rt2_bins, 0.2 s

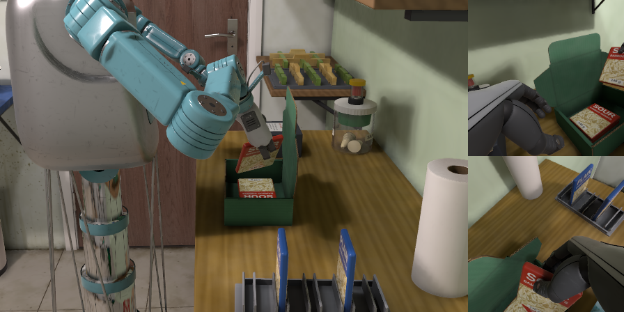R 399 -133 225, 40 66 -63, 18 -73 -66, 10, tips 15 34 124, 20 59 125, 4 59 125. L 379 221 182, 0 -56 -83, -93 30 -21, 44, tips 15 -17 125, 21 -76 125, 4 -76 125. Base. Camera 62 -1384 702, 19 91 -37, 98 -20 1

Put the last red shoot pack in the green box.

0 134 159 113 140 135 105 255 128 128 128 128 128 128 128 128 128 128 128 128 128 128 128 139 128 128 128 128 128 128 128 128 128 128 128 128
